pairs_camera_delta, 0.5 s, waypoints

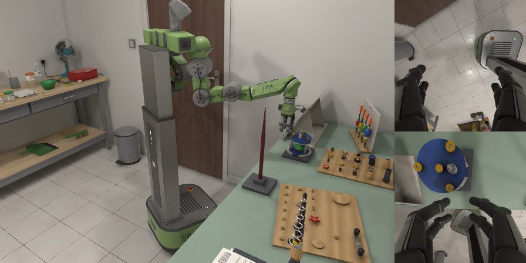R 492 -15 1605, 3 91 41, -51 37 -78, 35, tips 18 -26 147, 18 25 147, -18 25 146, -18 -25 146. L -329 -251 2264, 3 91 41, 48 35 -81, 126, tips 18 74 147, 18 -74 147, -18 -74 147, -18 74 147. Base. Camera 820, -3 -91 -41

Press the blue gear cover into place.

R: position x=+18 y=-16 z=-7 rotation rx=+0.1 ry=-10.5 rz=-3.4 grip=+64 thumb thumb_x=+0 thumb_y=-34 thumb_z=+0 index index_x=+0 index_y=+35 index_z=+0 middle middle_x=+0 middle_y=+35 middle_z=+0 ring ring_x=+0 ring_y=-35 ring_z=+0 | L: position x=+0 y=+0 z=+0 rotation rx=+0.0 ry=+0.0 rz=+0.1 | base forward=+0 left=+0 turn_left=+0.0
